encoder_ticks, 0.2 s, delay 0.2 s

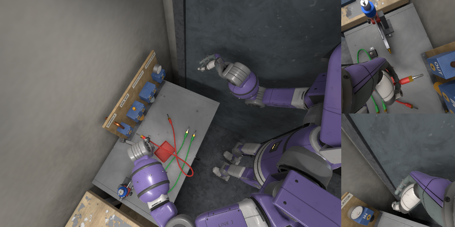R joints 42 2 -24 123 -23 -115 103, 497 -120 284, 71 31 -63, 26 -95 -17, 21, tips 15 29 124, 21 65 125, 4 65 125, -12 66 122. L joints 91 61 -93 86 93 -70 138, 507 295 145, 35 -67 -65, 22 -62 76, 0, tips 17 -37 107, 19 -53 109, 6 -45 62, -10 -43 55. Torso joints 540. Base. Camera 262 313 971, 28 -21 -94, -78 -62 -9
2532,2075,1769,3449,1781,734,3223,21,15,29,124,21,65,125,4,65,125,-12,66,122,3083,2743,991,3031,3105,1255,3618,0,17,-37,107,19,-53,109,6,-45,62,-10,-43,55,540,0,0,2048

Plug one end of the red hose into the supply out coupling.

2531,2075,1769,3449,1781,734,3223,21,15,29,124,21,65,126,4,66,125,-12,66,122,3074,2740,995,3006,3128,1253,3597,0,20,-55,95,24,-34,95,6,-45,62,-10,-43,56,540,0,0,2048
